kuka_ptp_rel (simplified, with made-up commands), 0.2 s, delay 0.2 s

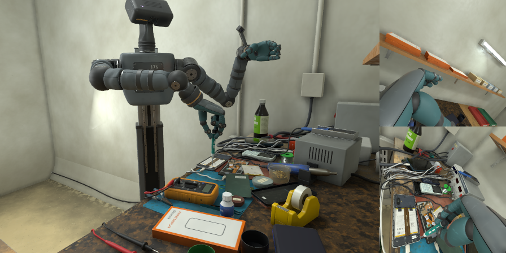R joints 84 -1 -89 67 110 -52 -38, 400 194 134, -2 11 -99, -13 99 11, 1, tips 14 39 124, 25 55 126, 6 54 125, -10 43 56, -22 42 51. L joints -27 47 86 132 88 -64 70, 322 387 411, 79 -56 -24, -61 -76 -23, 96, tips 15 12 123, 21 -106 124, 4 -106 125, -13 -107 122, -28 -104 102. Torso joints 689. Camera 1174 -46 342, -96 20 -22, 20 98 -1

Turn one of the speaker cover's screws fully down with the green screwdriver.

R: PTP_REL {A1 4.96, A2 -0.12, A3 -5.24, A4 6.83, A5 -15.67, A6 4.16, A7 28.45}
R: GRIP(0.0)
R: SET_thumb({thumb_x 0.3, thumb_y 1.4, thumb_z -0.4})
R: SET_index({index_x -0.1, index_y -1.0, index_z 0.0})
R: SET_middle({middle_x 0.1, middle_y -1.2, middle_z -0.2})
L: PTP_REL {A1 -0.03, A2 0.32, A3 0.15, A4 -0.10, A5 0.01, A6 -0.09, A7 0.24}
SET_torso({t1 -1.4})
